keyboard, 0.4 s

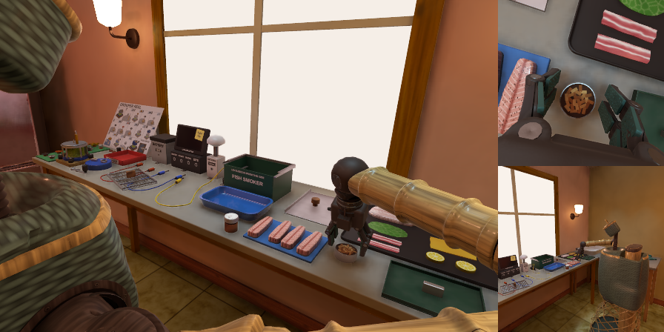R 290 441 718, 20 94 29, 83 0 -56, 74. Camera 1335, 1 31 95, 100 -3 0

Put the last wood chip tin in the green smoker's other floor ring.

> f10 s1
